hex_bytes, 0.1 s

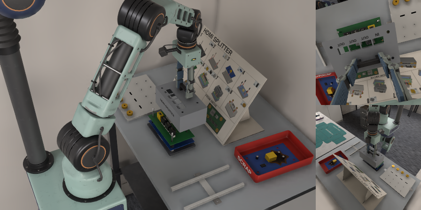R 93 914 1189, 0 100 2, -46 -2 89, 55. Base. Camera 1970, 0 64 77, 100 0 0

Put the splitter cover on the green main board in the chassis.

7FC7FC7FA800800800AB7800800800
